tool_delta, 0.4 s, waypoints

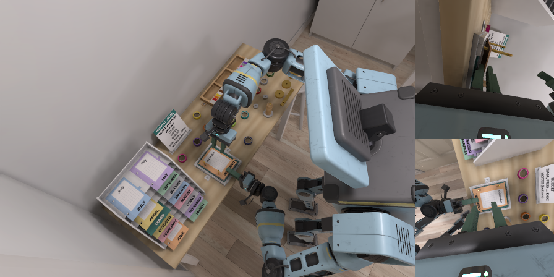R -44 1010 462, -15 97 -21, -81 0 58, 30. L -5 1194 428, -79 7 61, -7 -100 3, 8. Base. Camera 1224, -8 89 45, 100 9 0

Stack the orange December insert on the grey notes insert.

R500500500 L504498466500500500501 B500500500
